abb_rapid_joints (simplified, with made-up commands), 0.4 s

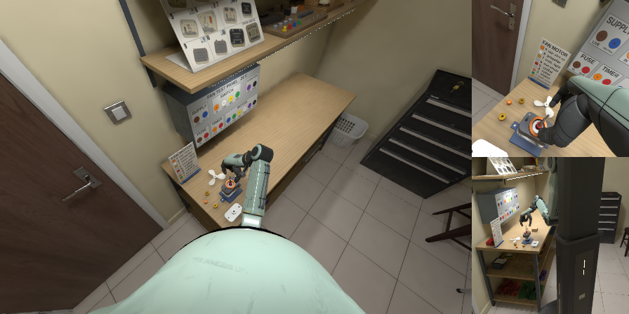R joints 7 16 94 36 -96 -48, 586 75 179, -13 10 -99, 60 80 0, 33, tips 20 20 148, 20 94 150, 8 51 86, -13 49 78. Torso joints 783. Base. Head 5 52. Camera 105 7 956, 61 5 -79, 9 -100 0
MoveAbsJ [6.9,16.0,94.5,36.3,-95.8,-47.9], v10, fine, tool0;
g_MoveTo 33.5;
Set_thumb [19.6,19.9,148.5];
Set_index [19.7,94.1,150.0];
Set_middle [8.1,50.7,86.4];
Set_ring [-13.4,48.8,77.8];
Set_torso [783.2];
Set_base [0.0,0.0,0.0];
Set_head [5.0,52.0];

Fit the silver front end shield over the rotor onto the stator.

MoveAbsJ [8.6,11.8,104.4,37.2,-100.7,-45.8], v150, fine, tool0;
g_MoveTo 43.6;
Set_thumb [19.6,13.5,148.5];
Set_index [19.6,99.7,150.0];
Set_middle [8.1,52.7,89.6];
Set_ring [-13.4,48.7,79.2];
Set_base [-0.1,0.0,0.0];
Set_head [5.1,52.0];
